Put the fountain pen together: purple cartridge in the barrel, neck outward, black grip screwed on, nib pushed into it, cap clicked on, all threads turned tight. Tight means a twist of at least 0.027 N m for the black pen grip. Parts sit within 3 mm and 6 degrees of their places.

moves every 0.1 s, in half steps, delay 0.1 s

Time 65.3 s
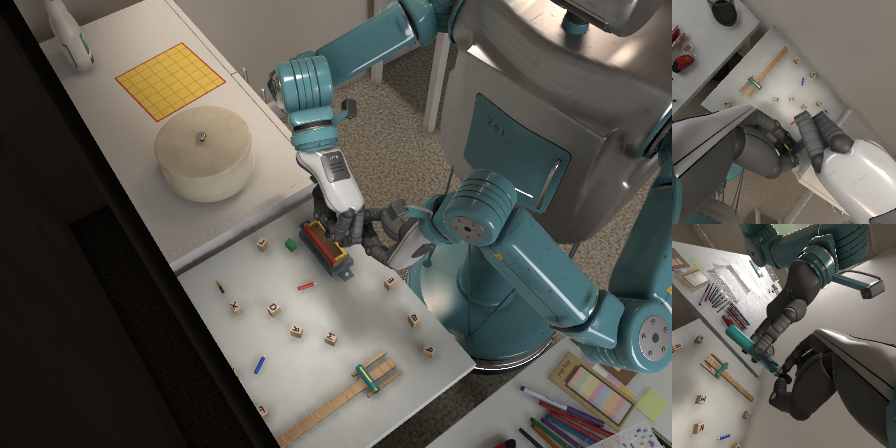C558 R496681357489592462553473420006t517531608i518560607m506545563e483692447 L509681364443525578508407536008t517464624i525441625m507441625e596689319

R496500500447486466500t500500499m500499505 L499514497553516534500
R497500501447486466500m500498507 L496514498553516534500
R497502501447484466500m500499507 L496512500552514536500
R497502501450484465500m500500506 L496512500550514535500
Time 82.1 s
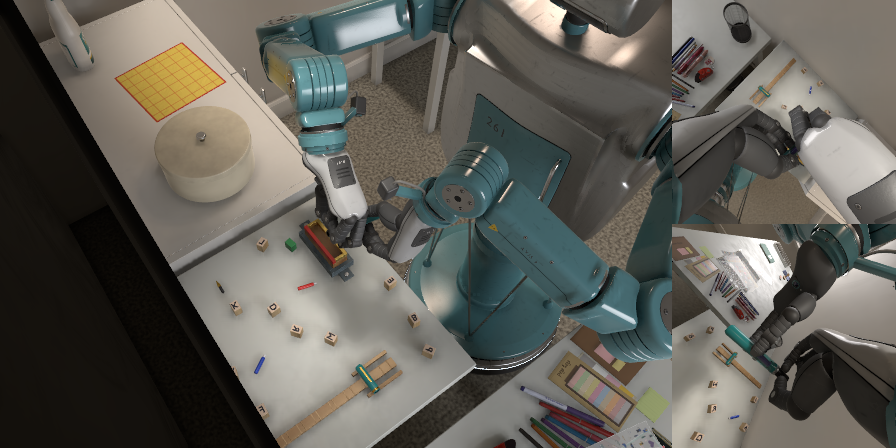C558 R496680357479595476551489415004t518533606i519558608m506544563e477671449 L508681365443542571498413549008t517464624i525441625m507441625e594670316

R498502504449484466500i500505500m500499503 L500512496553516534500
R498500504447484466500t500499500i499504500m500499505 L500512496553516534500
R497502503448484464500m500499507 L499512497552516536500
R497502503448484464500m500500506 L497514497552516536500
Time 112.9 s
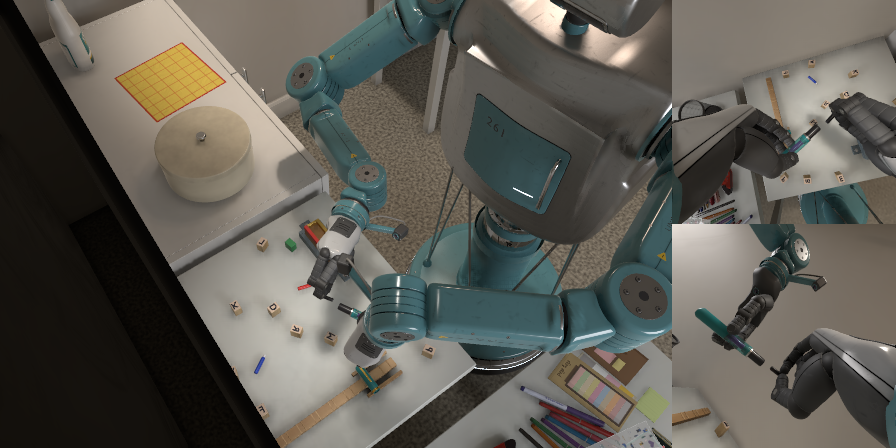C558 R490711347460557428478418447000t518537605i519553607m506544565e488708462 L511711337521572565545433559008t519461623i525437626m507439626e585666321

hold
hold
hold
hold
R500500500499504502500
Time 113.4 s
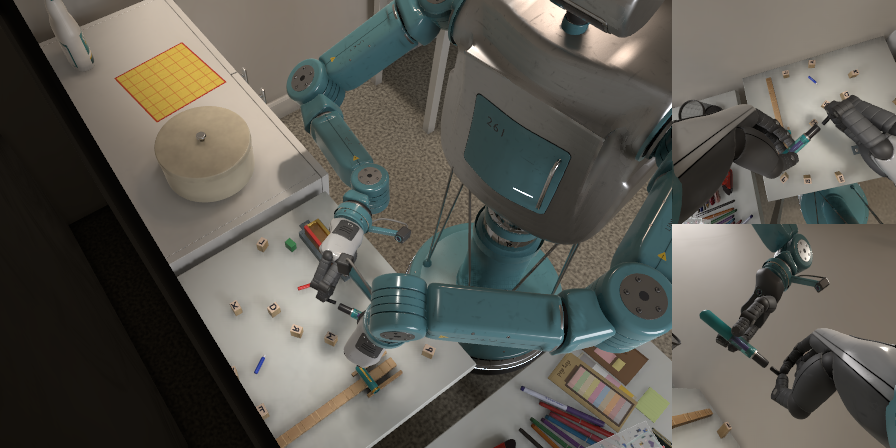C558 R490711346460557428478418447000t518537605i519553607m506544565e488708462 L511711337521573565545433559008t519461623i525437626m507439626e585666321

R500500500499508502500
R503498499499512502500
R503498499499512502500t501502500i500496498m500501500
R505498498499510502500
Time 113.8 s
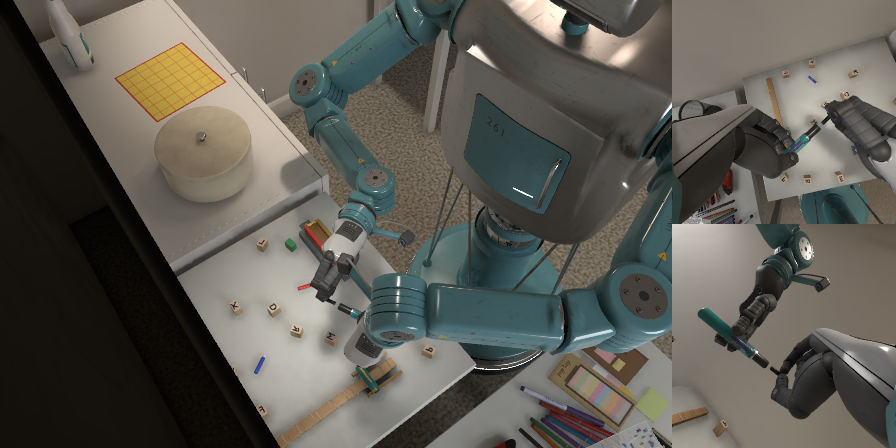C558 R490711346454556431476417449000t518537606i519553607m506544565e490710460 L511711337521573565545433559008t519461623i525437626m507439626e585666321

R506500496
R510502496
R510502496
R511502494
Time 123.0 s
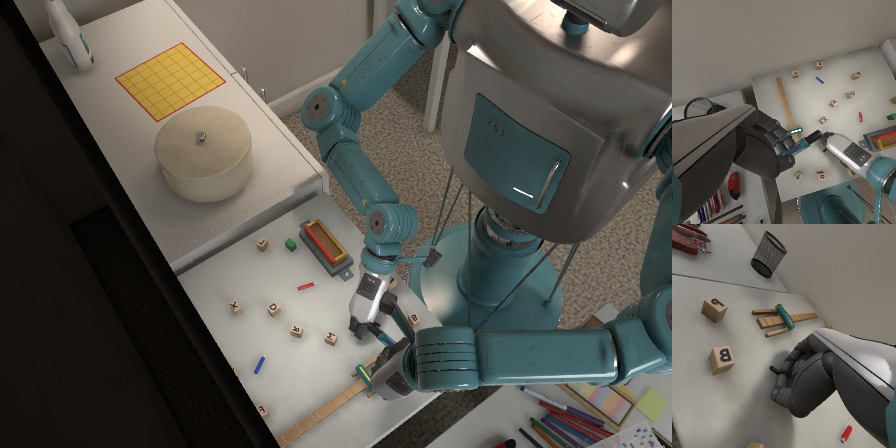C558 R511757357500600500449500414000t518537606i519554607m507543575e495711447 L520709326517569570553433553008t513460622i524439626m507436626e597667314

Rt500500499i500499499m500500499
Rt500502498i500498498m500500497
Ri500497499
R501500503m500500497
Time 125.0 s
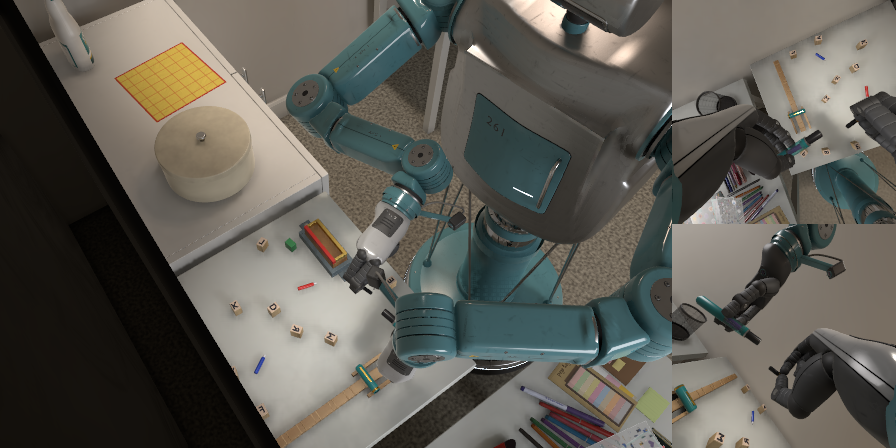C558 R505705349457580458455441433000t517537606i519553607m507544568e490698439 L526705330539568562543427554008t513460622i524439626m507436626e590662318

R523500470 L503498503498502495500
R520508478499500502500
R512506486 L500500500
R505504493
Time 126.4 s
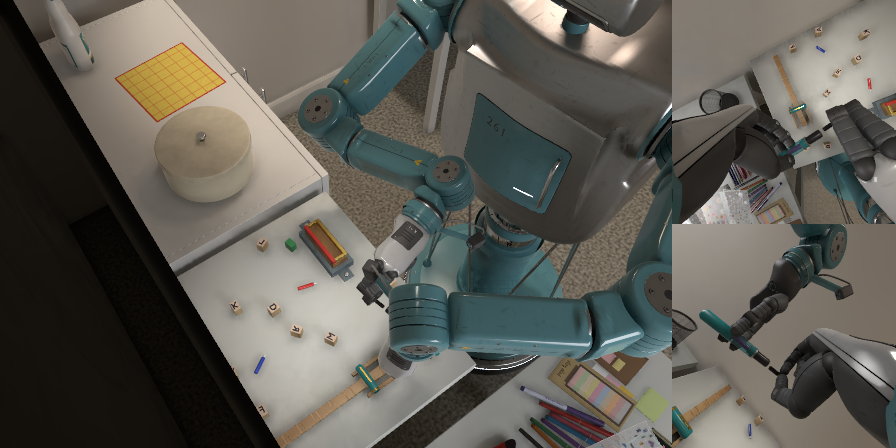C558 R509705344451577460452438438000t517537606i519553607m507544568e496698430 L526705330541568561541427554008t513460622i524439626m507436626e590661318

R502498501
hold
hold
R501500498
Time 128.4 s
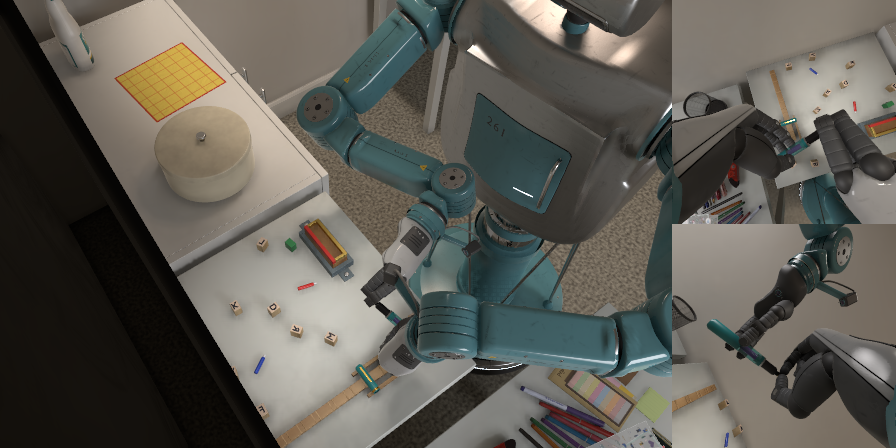C558 R508704343435566462474434429000t517537606i519553607m507544568e493695431 L522709334517570569553434554008t513460622i524439626m507436626e600668313

R489504506509488525500e480482513 L490520513508488527500
R489506506510488528500 L490522513510486530500
R491508507510488530500 L488524513510486530500
R491512507510488530500 L488526514510488530500
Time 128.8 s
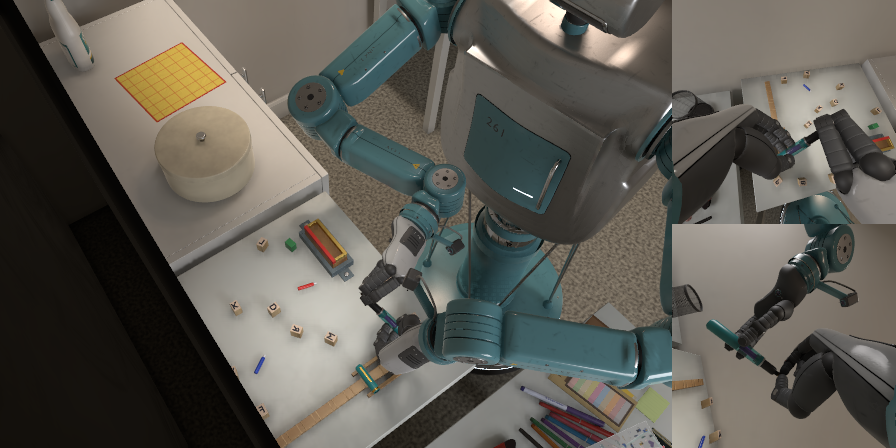C558 R505705345426555460494436423000t517537606i519553607m507544568e489691434 L519713337496567574561443555008t512460622i524439626m507436626e609675310

R491514507510488530500 L487530516509488532500e545534496
R493516508510488530500 L489534517511486532500
R494520509510488530500 L489536517511486531500
R494524509511488531500 L489538517510486530500
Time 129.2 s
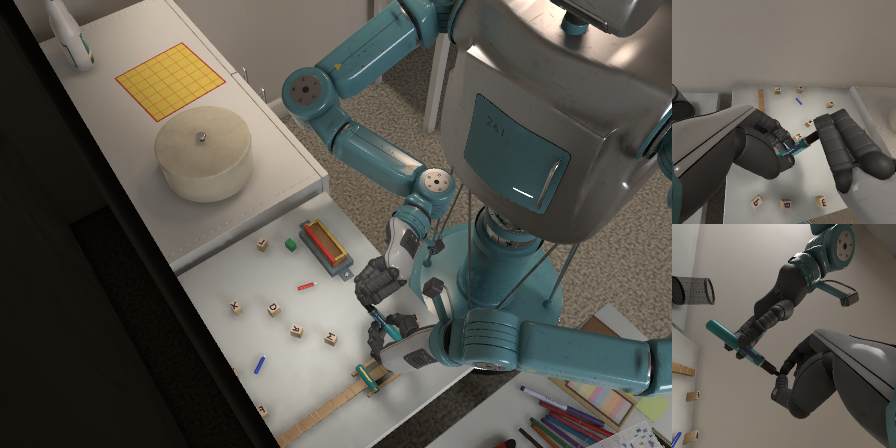C558 R503708346419541457514443419000t517537606i519553607m507544568e486690437 L516720341475558577567453557008t512460622i524439626m507436626e618683310

R495526507510488528500e490488509 L488540514509486532500
R495526507510488528500e493488508 L488540514509488532500
R497528507508490527500e494494509 L490540515508488529500
R497530507508490527500 L489540517508488527500
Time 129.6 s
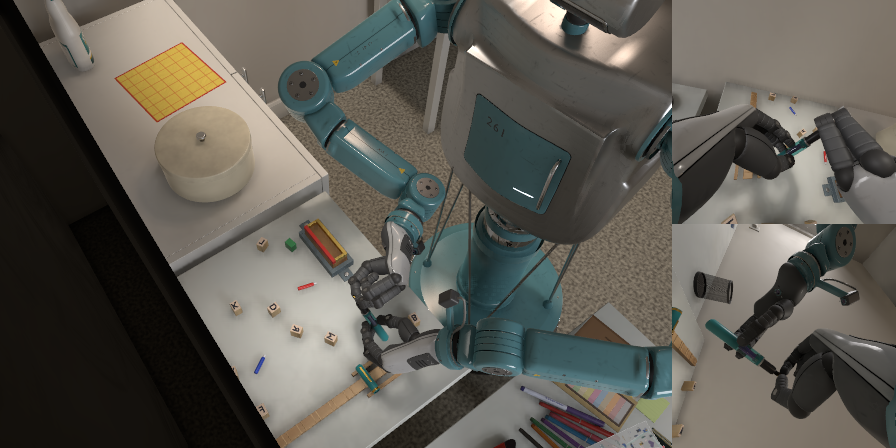C558 R502713348416527453532453417000t517537606i519553607m507544568e485688439 L513727344456546577571465561008t512460622i524439626m507436626e624693313

R500530506509490525500 L490540515509488525500
R500530506507490525500 L488538513507490525500
R500528506506492522500 L490536513506490522500
R500528506507492520500 L490534513507490520500
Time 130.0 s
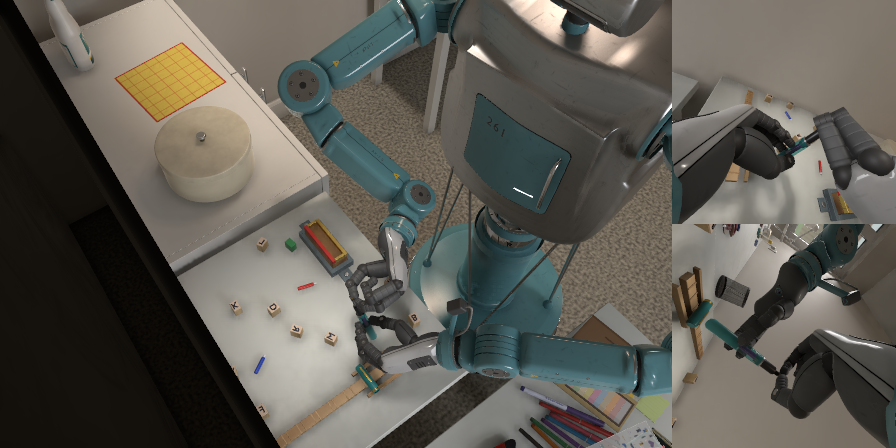C558 R502718349416514448545465418000t517537606i519553607m507544568e484688441 L510735347444533576572474565008t512460622i524439626m507436626e626703318

R500524506506494517500 L492530510505492519500
R500522506505494515500e499498497 L493528508504494517500
R501522503 L496526505
R500522500 L499524502501498503500
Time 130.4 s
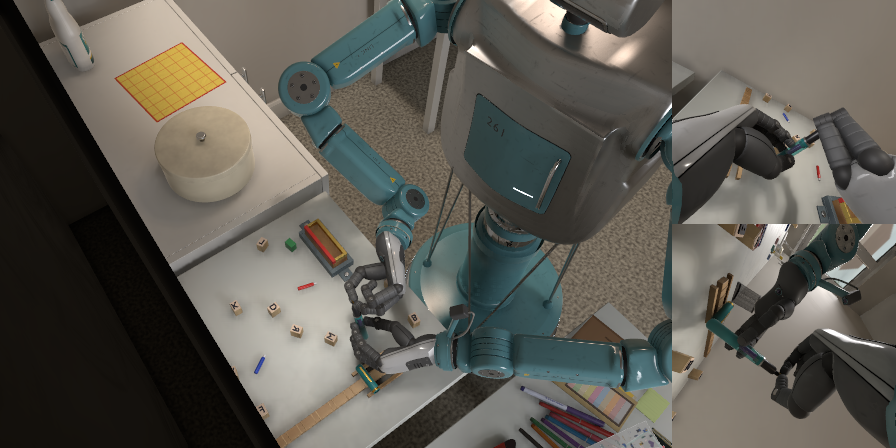C558 R502723350417507445552473419000t517537607i519553607m507544568e484689441 L508741349437524574571479567008t512460622i524439626m507436626e626711323

R500520500 L500520500
R500518500 L500518500
R501514498 L500514500
R500512500 L500512500
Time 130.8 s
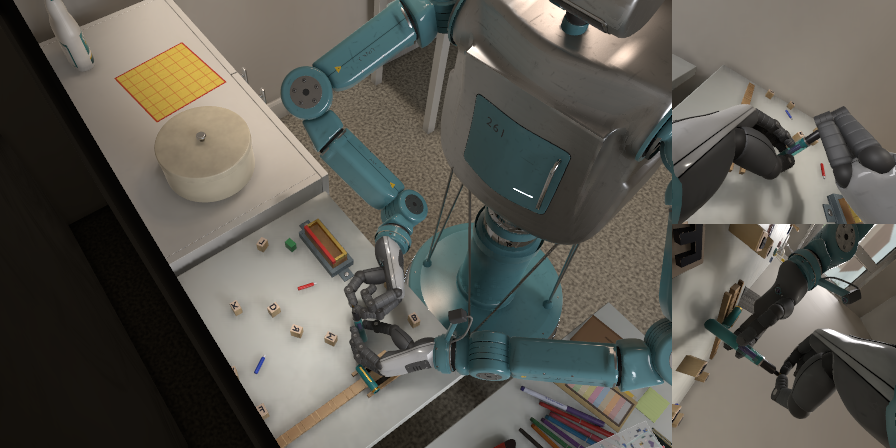C558 R502727350417508445551473419000t517537607i519553607m507544568e485691440 L508744348437524574571479567008t512460622i524439626m507436626e626711323

R500508500 L500508500
hold
hold
hold
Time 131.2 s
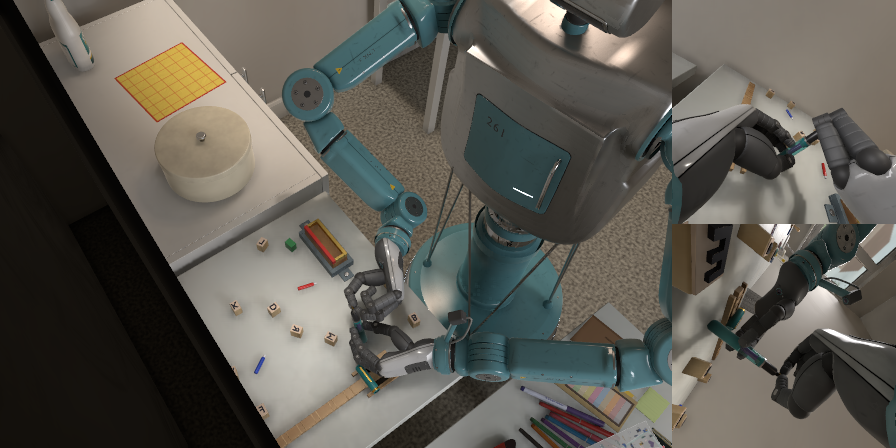C558 R502728350417508445551473419000t517537607i519553608m507544568e485692441 L508745348437523574571480567008t513460622i525439626m507436626e625711323

R501504498t502504498i501496498
R503510499t502508496i501493496m500500499
R503514499t502510495i502490494m500500498
R503518499t503512493i503488492m500500497
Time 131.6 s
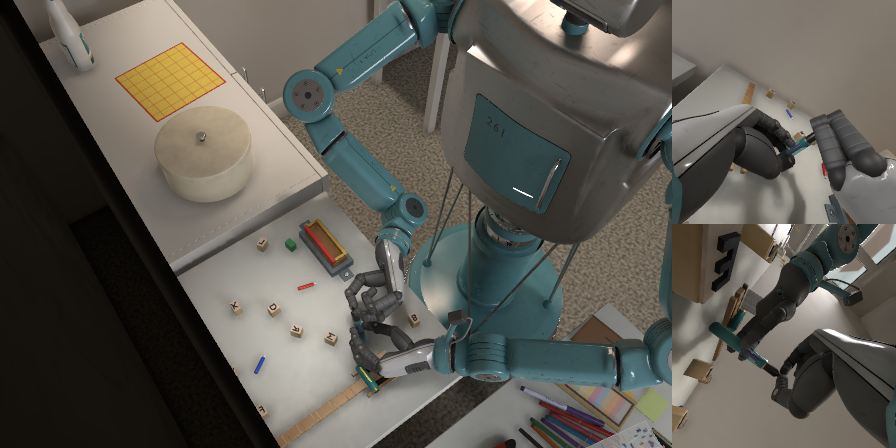C558 R503728350417507445551472419000t517537607i519553608m507544567e486693440 L508745348437523574571480567008t513460622i525439626m507436626e625711323

R503520497502500501500t503514492i503486491m500500497
R503520497t504516490i503485488
Rt505518489i504483487m500501498
Rt504519487i504482486
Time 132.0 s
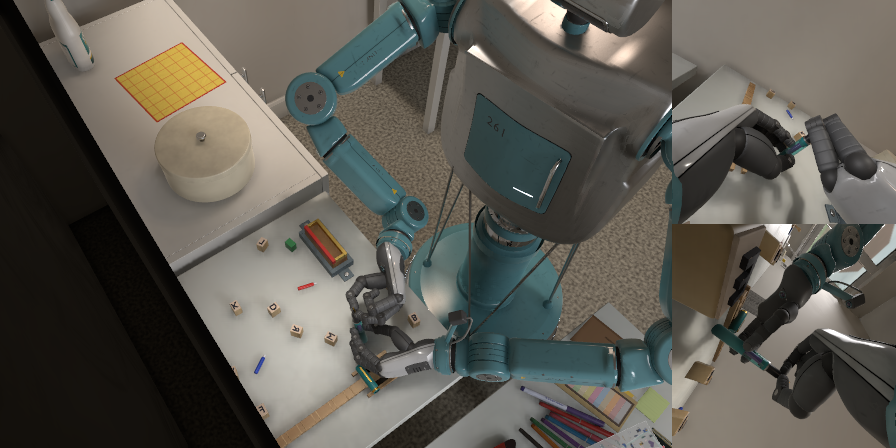C558 R503729349417506445551472419000t516538607i519554609m507544564e487694440 L508745348437523574571480567008t513460622i525438626m507436626e625711323

hold
hold
R499514502
R498510504
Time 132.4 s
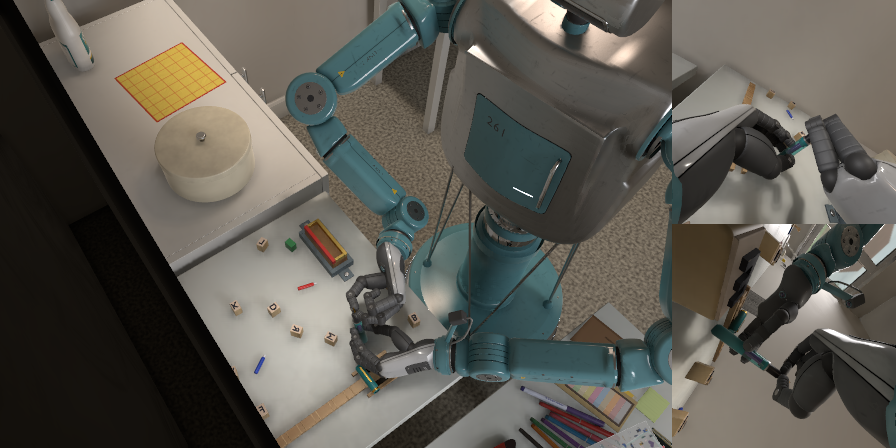C558 R503729349417507445552472419000t516538606i519554609m507545563e486693440 L508745348437523574571480567008t513460622i525439626m507436626e625711323

R498504504e498492499
R499498502
R497492501
R497490501
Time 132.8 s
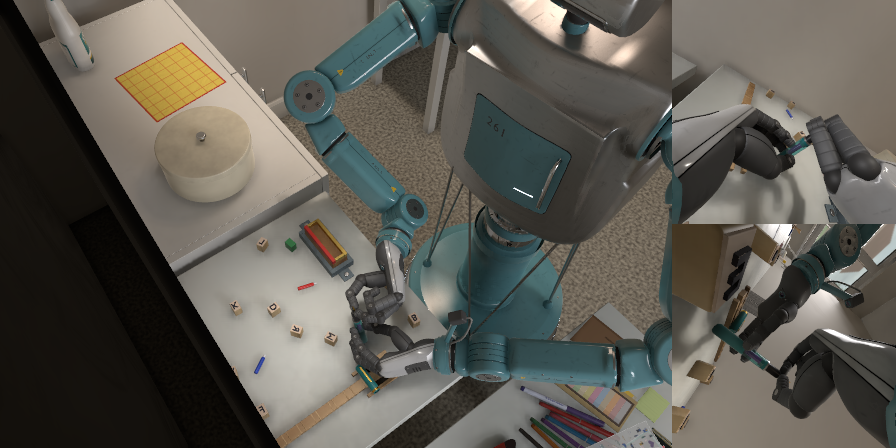C558 R503729350417508445552473419000t516538607i519554609m507545563e486692440 L508745348437523574571480567008t513460622i525439626m507436626e625711323

R497492501
hold
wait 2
R500502500
R501504498
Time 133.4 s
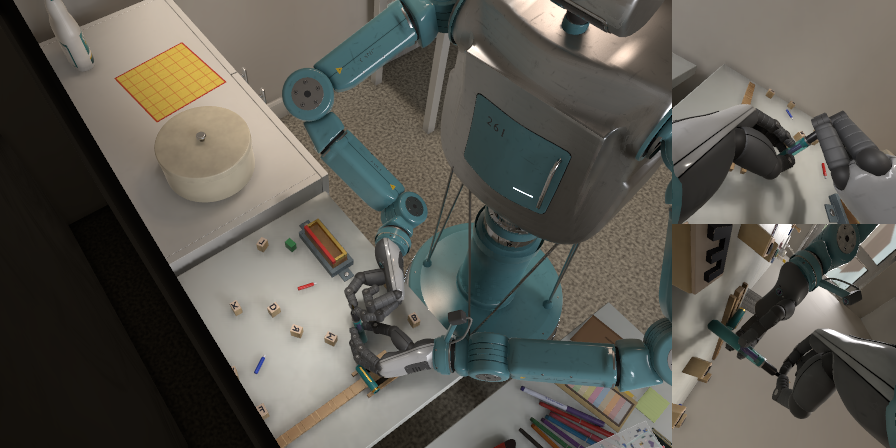C558 R502728350417507445551473419000t516538607i519554609m507545563e485691440 L508745348437523574571480567008t513460622i525439626m507436626e625711323

R501506498
R501506498
hold
R500502500
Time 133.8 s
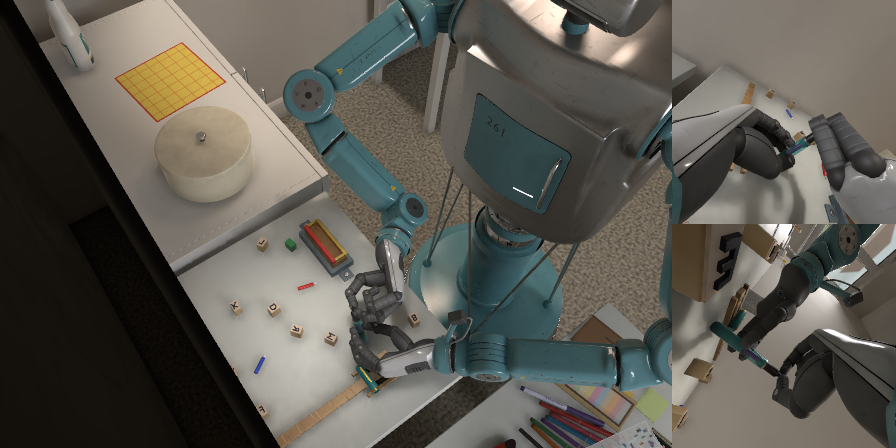C558 R503729350417507445551473419000t516538607i519554609m507545563e486692440 L508745348437523574571480567008t513460622i525439626m507436626e625711323

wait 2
Rt502510494i502490494
Rt500499500i500499500
Ri500501500
Rt500498500i500502500
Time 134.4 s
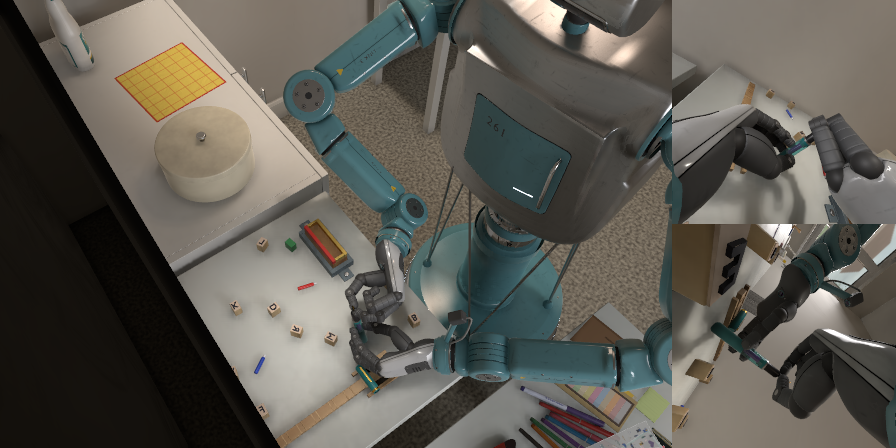C558 R503729350417507445552473419000t516537607i519553609m507545563e486692440 L508745348437523574571480567008t513460622i525439626m507436626e625711323

Rt500497500i500503500
Rt500496500i499505500m500500501
Rt501496500i499506499m500499505
Rt501498500m500498507
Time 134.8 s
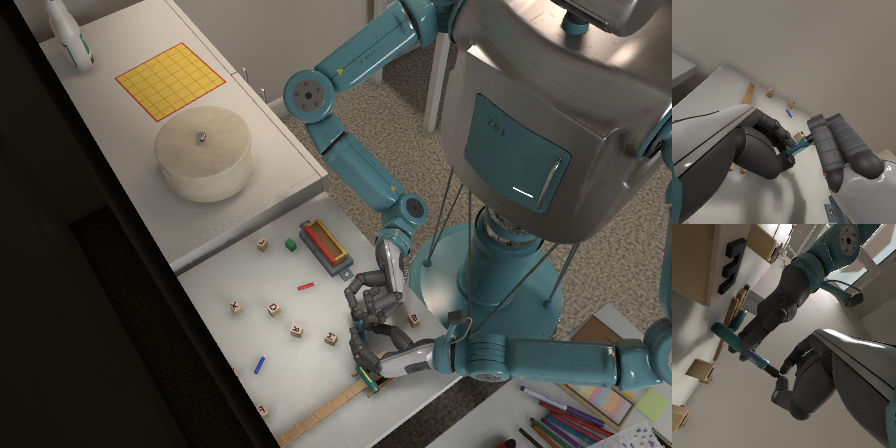C558 R503729350417507445552473419002t516534606i518558609m507545563e486692440 L508745348437523574571480567008t513460622i525439626m507436626e625711323

Rt501499500m499498508
Rt501500500m499500506
hold
R498498499
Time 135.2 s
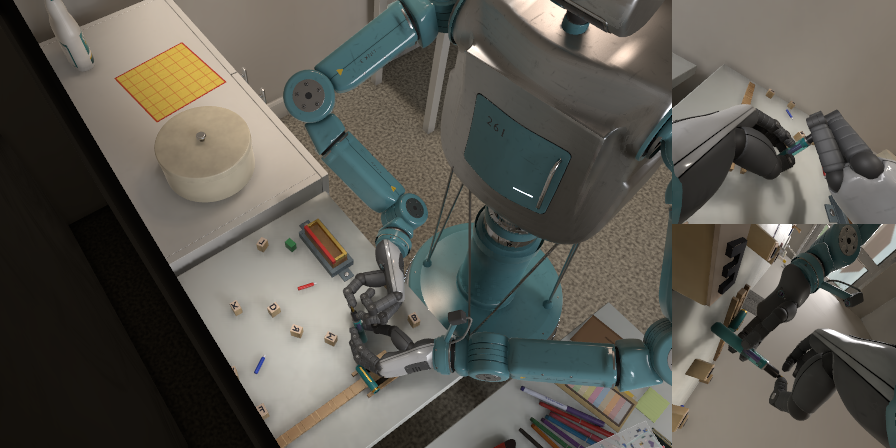C558 R503729350417507445551473419005t517533606i518561608m506543572e486692440 L508745348437523574571480567008t513460622i525439626m507436626e625711323

R497496501m500500502
R497494501
hold
R500498500
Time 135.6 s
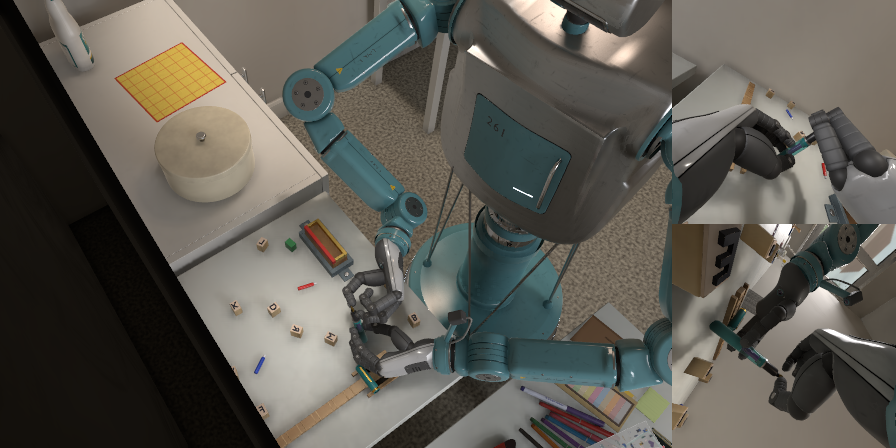C558 R502728350417507445551473419005t517533606i518562608m506543574e485691441 L508745349437523574571480567008t513460622i525439626m507436626e625711323

hold
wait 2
Rt500505500i501495500
hold
Ri501495500
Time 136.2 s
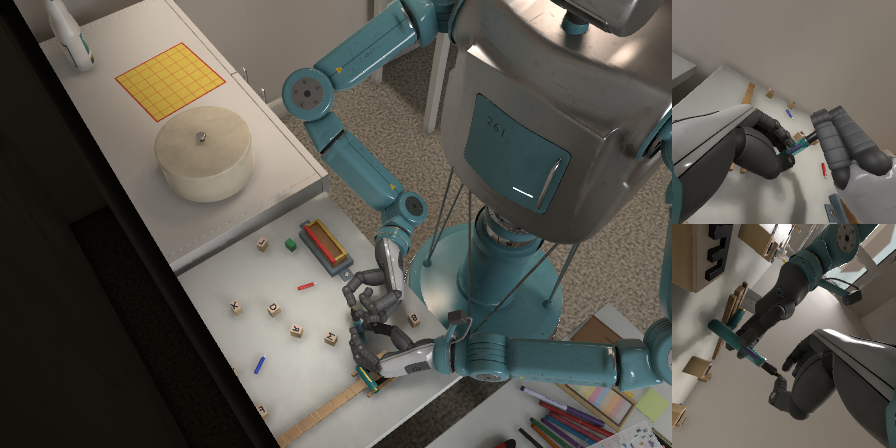C558 R502728350417507445551473419001t517535606i518559608m506543574e485691441 L508745348437523574571480567008t513460622i525439626m507436626e625711323

Ri500495500
Ri500495500
Rt500501500i500495500
Rt500502500
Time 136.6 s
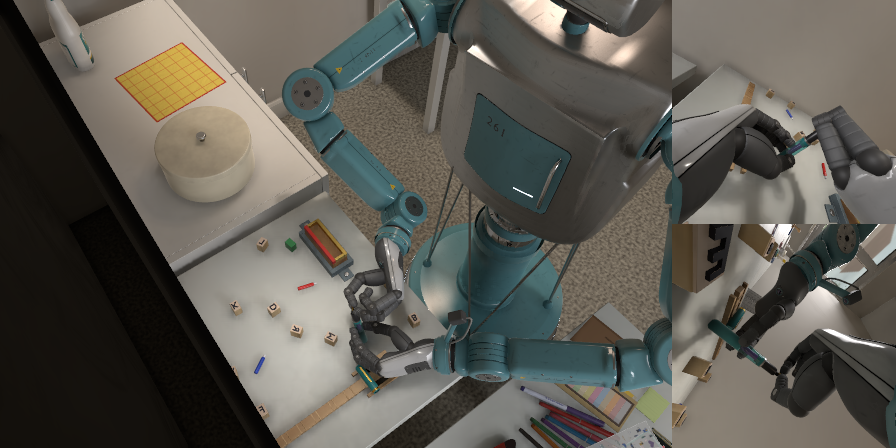C558 R502728350417507445551473419000t517538607i519554608m506543574e485691441 L508745348437523574571480567008t513460622i525439626m507436626e625711323

Rt501503498i501496498
Rt501511493i502490492m500500497
Rt502518487i504483486
Rt503520486i504481484m500500497
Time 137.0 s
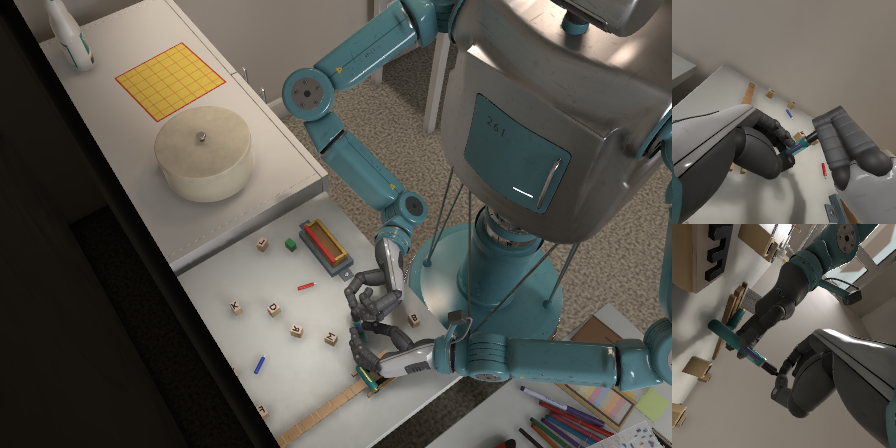C558 R502727350417507445551473419000t518538607i520553609m506543573e485691441 L508745348437523574571480567008t513460622i525439626m507436626e625711323

Rt503521486i504480484m500500497
Rm500500497
Rm500500497
Rm500500497
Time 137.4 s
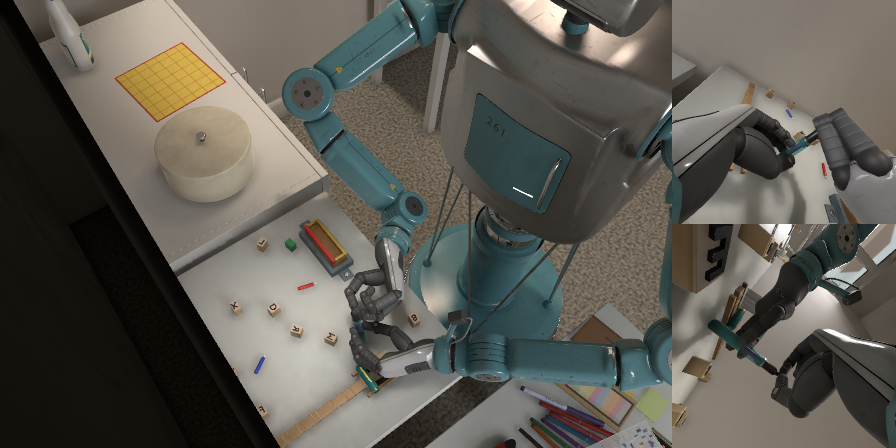C558 R502728350417507445552473419000t518538607i519553609m506543569e485691441 L508745348437523574571480567008t513460622i525439626m507436626e625711323

hold
R501502498i505480483m500500497
R501506498
R501510498m500500497
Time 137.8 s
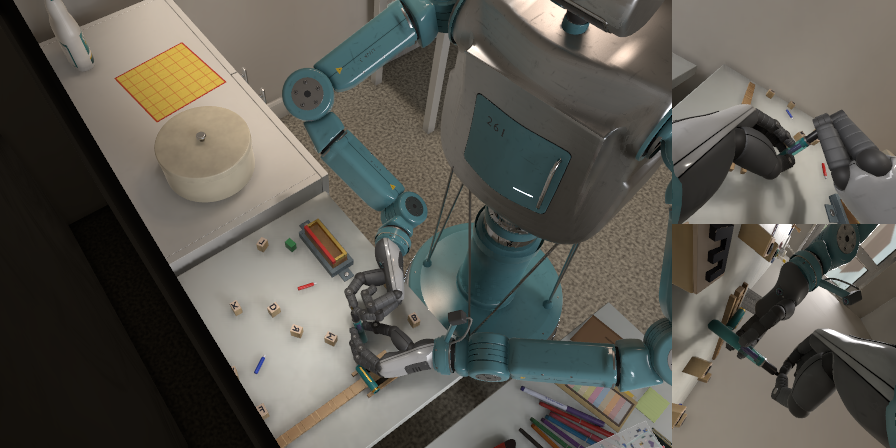C558 R502728350417507445552473419000t517538607i519553609m506543565e486692440 L508745348437523574571480567008t513460622i525439626m507436626e625711323

R501514498
R503516499
R503518499m500501499
hold
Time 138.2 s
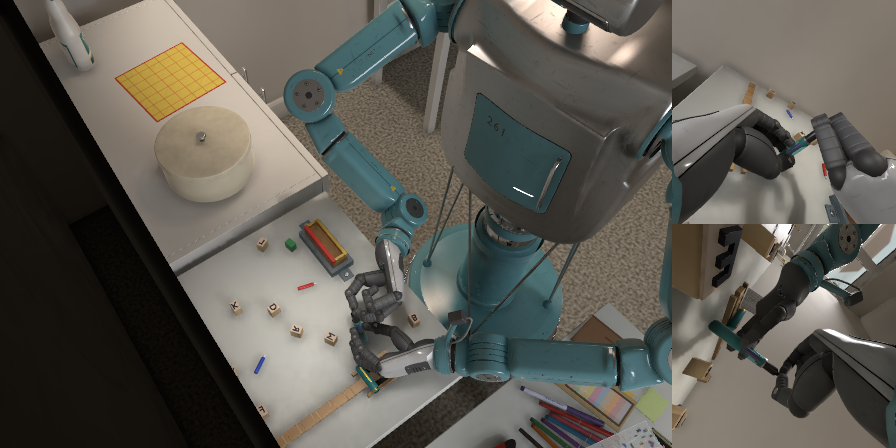C558 R502728350417506445551473419000t517538607i519553609m506544563e486692440 L508745348437523574571480567008t513460622i525438626m507436626e625710323

hold
R502512501
R499506502
R499500502
R497496501
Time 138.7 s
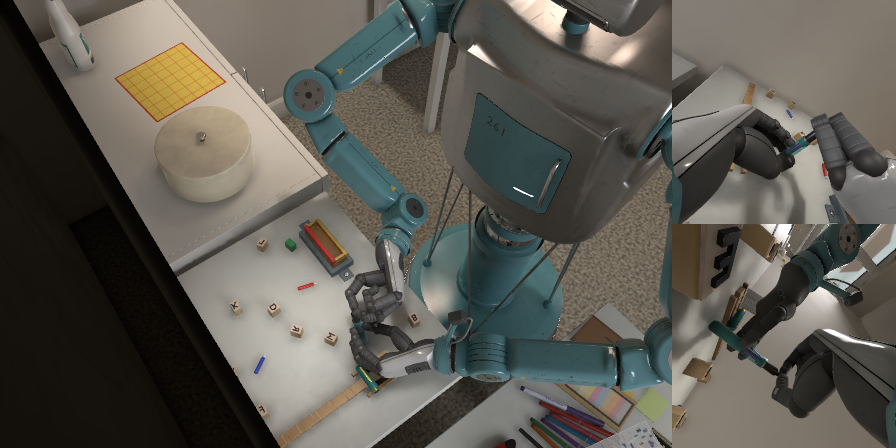C558 R502728350417507445552473419000t517538607i519553609m506544563e486692441 L508745348437523574571480567008t513460622i525438626m507436626e625711323

hold
R498496499
hold
hold
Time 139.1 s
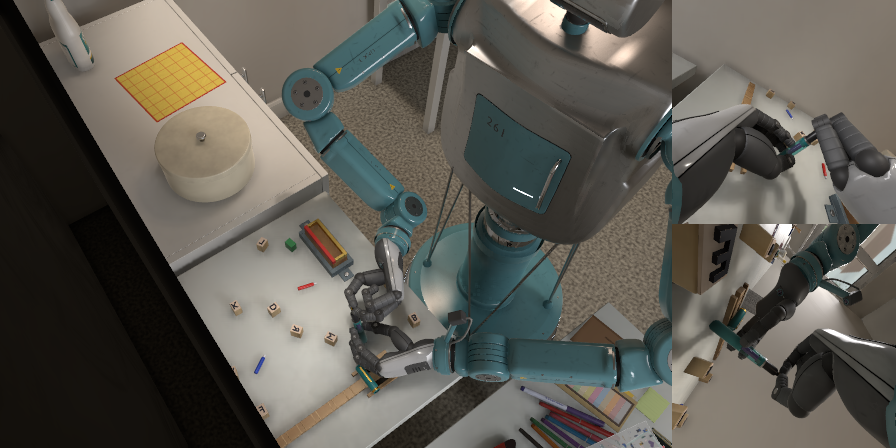C558 R502728350417508445552474419000t517538607i519553609m506544563e485692441 L508745348437523574571480567008t513460622i525438626m507436626e625711323

hold
R500496500
R498494499
hold
hold
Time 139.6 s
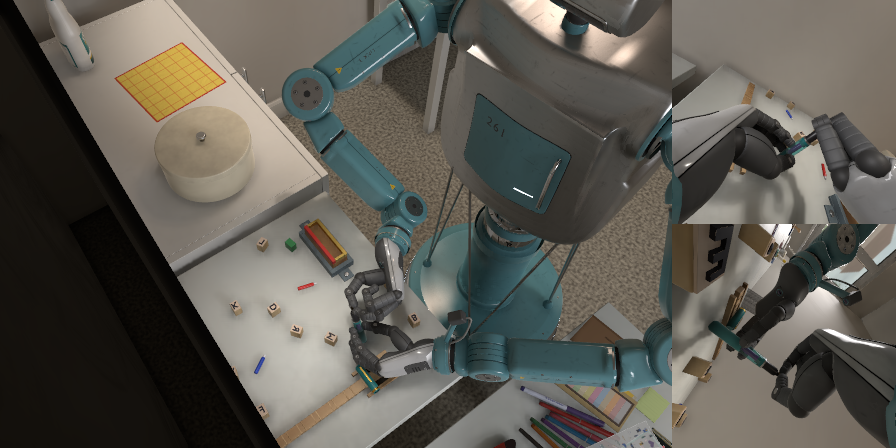C558 R502727350417507445552473419000t518538607i519553609m506544563e485692441 L508744348437523574571480567008t513460622i525438626m507436626e625711323

hold
hold
Rt502515490i504484488
Rt500505497i501494496
Rt500499500i500501500
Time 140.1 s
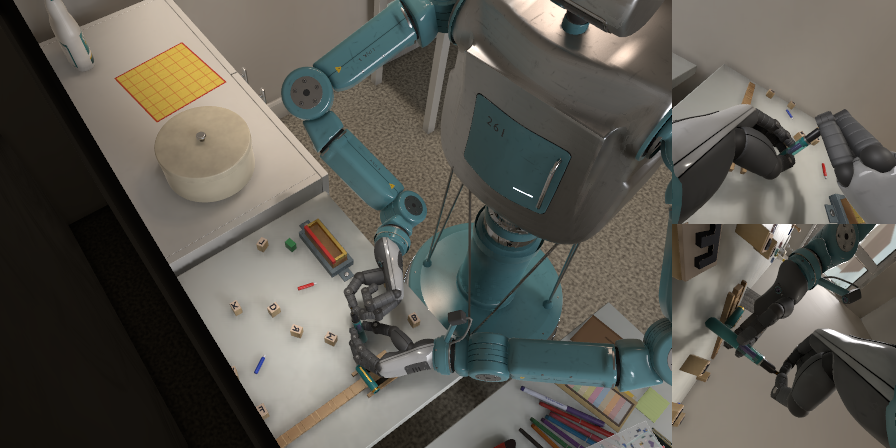C558 R502727350417507445552473419000t518538607i519552609m506544563e485691441 L508745348437523574571480567008t513460622i525438626m507436626e625711323

hold
Rt500498500i500502500
Rt500497500i499503500
Rt500494500i499508500m500499503
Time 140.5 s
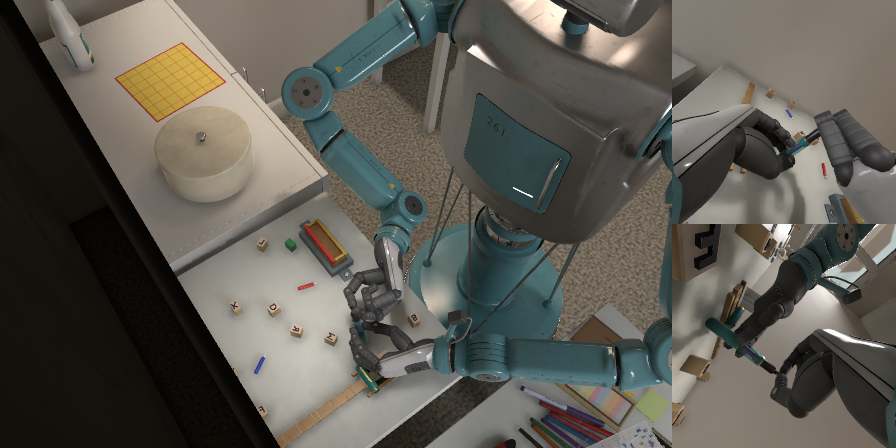C558 R502727350417507445552473419000t518537607i519554609m506544563e485691441 L508745349437523574571480567008t513460622i525439626m507436626e625711323

Ri499507499m500500506
Rt499498500m500499508
Rm500500506
Rm500500505
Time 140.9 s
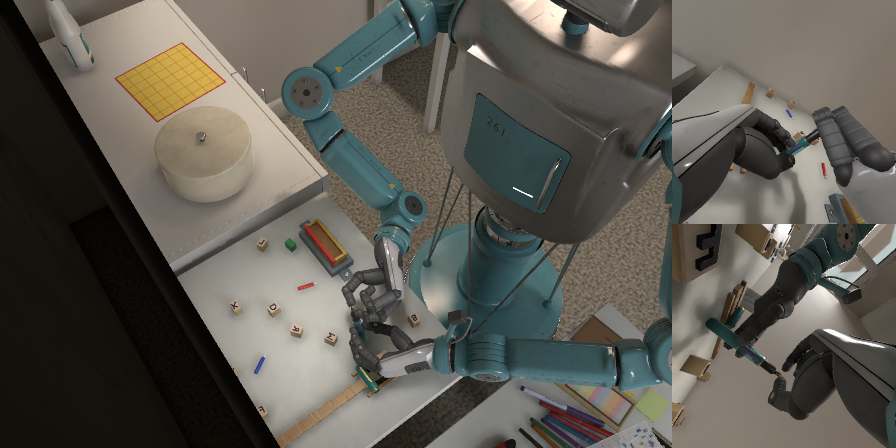C558 R502727350417507445551473419005t518533607i518561608m506543570e485691441 L508745349437523574571480567008t513460622i525439626m507436626e625711323

R500502500m500500502
R500504500m500500502
Rm500500502
hold
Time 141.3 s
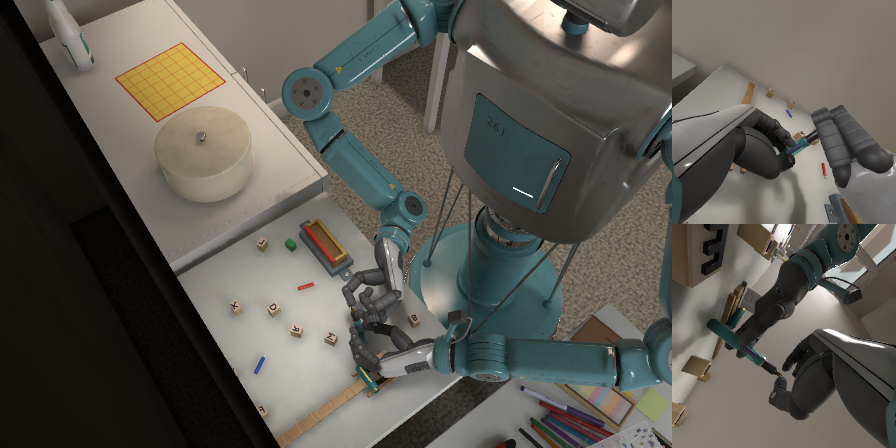C558 R502727350417507445552473419004t517533606i518562608m506543574e485692441 L508745349437523574571480567008t513460622i525439626m507436626e625711323

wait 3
R501504498
hold
hold
R500500500
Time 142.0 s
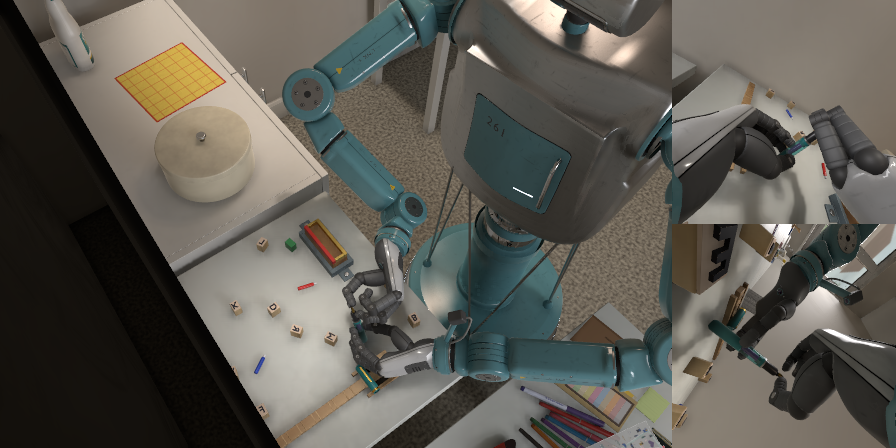C558 R502728350417507445552473419004t517533606i518562608m506543574e486692441 L508745349437523574571480567008t513460622i525439626m507436626e625711323

hold
hold
R498502504e499496497
R496506505
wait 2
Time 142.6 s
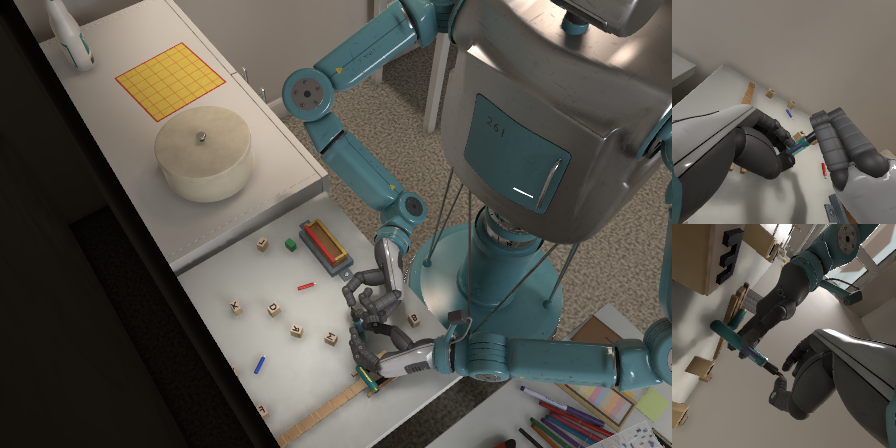C558 R502728350417507445551473419004t517533606i518562608m506543574e485692441 L508745349437523574571480567008t513460622i525439626m507436626e625711323

hold
Rt500502500i500497500
Rt500504500i501495500
Rt500504500i501495500
Ri501495500
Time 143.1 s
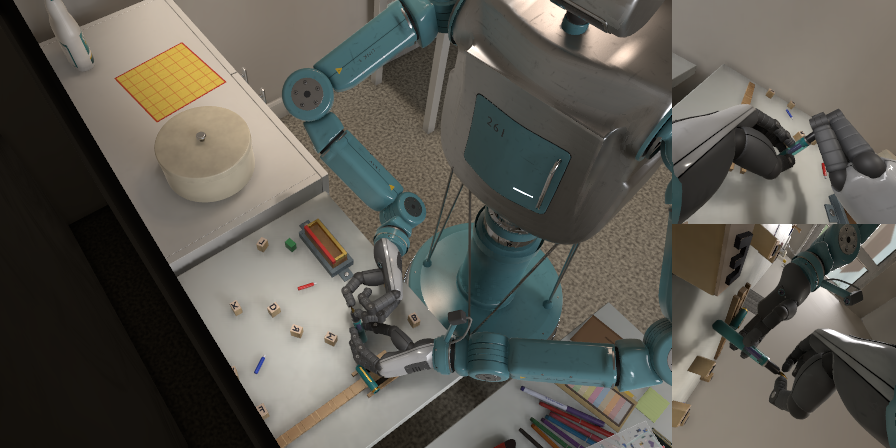C558 R502729350417507445551473419000t518535606i518558608m506543574e485692441 L508745349437523574571480567008t513460622i525439626m507436626e625711323

Ri500495500
Rt500501500i500497500
Rt500502500i500501500
Rt500503500
